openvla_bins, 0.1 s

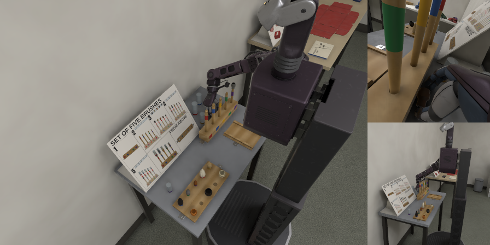R 172 -55 1370, 37 76 53, -66 62 -43, 44, tips 12 11 105, 20 67 105, 5 68 105, -8 34 55, -18 33 50. Base. Camera 1058, -7 -63 -77

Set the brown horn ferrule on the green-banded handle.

128 128 128 128 128 128 140 128 128 128 128 128 128 128 128 128 128 128 128 128 128 128 128 128 128
